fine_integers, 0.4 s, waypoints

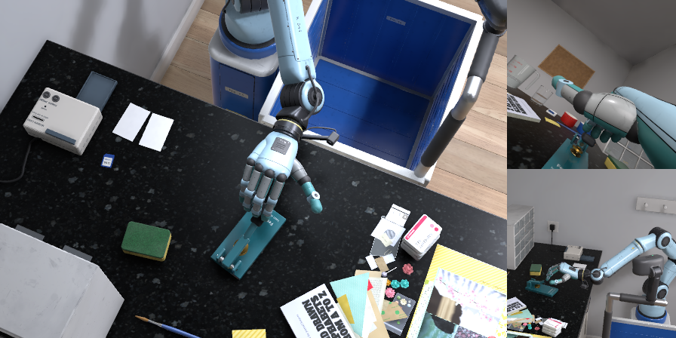R -24 605 84, 0 78 -62, -1 62 78, 0, tips 119 71 90, 26 67 150, 5 65 149, -15 66 145, -31 70 130. Camera -158 1054 1476, 13 -35 -93, -92 -39 2
-2403,60453,8360,-82,28291,13635,0,11873,7084,8954,2581,6687,15004,480,6527,14923,-1506,6566,14469,-3092,7017,13014

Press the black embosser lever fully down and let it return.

-2586,59843,5720,-57,28437,13406,0,11912,7090,8926,2509,6608,14932,475,6288,14843,-1502,6550,14461,-2583,6962,12978
